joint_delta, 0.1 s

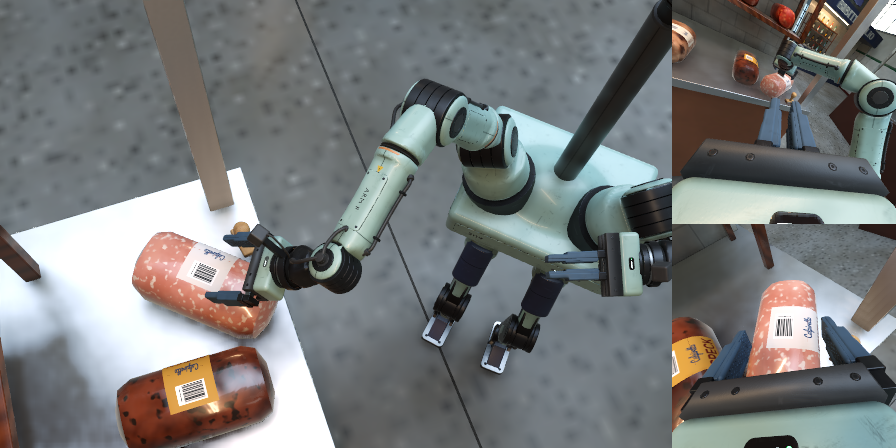R joints -12 18 -20 80 -75 67 -86, 455 -479 1139, 19 -83 -53, -98 -22 0, 94. L joints -46 -28 -18 131 65 29 100, 262 8 1254, 43 -90 -10, -85 -44 30, 14. Torso joints 312. Camera 785 -131 2323, -38 -17 -91, -43 90 2

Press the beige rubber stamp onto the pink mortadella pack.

R498408513561522473415500 L409612486475665411340486
